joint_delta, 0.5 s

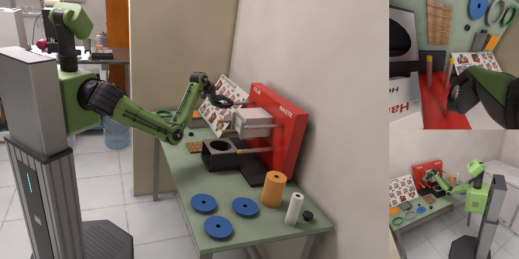R joints 47 19 96 -95 -109, 664 -382 264, 56 -79 -24, 43 52 -74, 21, tips 15 27 124, 24 62 125, 6 65 124, -10 43 56. Torso joints 583. Base. Camera -576 -957 775, 76 47 -44, 56 -83 8

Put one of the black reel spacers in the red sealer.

R627509241594521485t502511497i499495498m500496499r500500500 B500500500
